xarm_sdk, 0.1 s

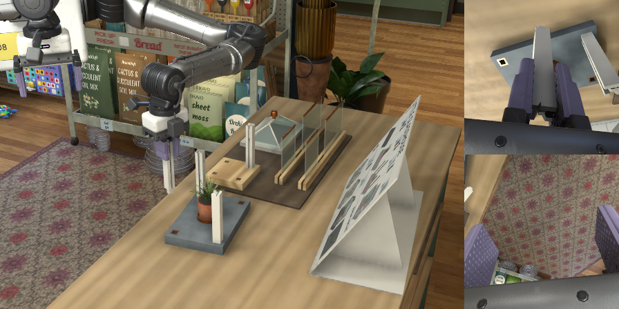R 516 50 390, 0 0 -100, 0 -100 0, 94. L 450 282 173, -1 0 -100, -42 91 0, 17. Base. Camera 1707 65 840, -85 25 -47, 29 96 -1
right.set_servo_cartesian([515.8, 49.6, 390.2, 180.0, -0.1, -0.1])
right.set_gripper_position(850)
left.set_servo_cartesian([449.6, 282.3, 172.6, 179.9, -0.4, -155.0])
left.set_gripper_position(157)
base.move(0.0, 0.0, 0.0)

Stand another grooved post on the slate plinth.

right.set_servo_cartesian([515.8, 49.7, 390.1, 180.0, -0.1, -0.1])
left.set_servo_cartesian([511.3, 269.3, 169.3, 180.0, 0.1, -136.9])
left.set_gripper_position(0)
base.move(0.2, -0.2, 0.0)
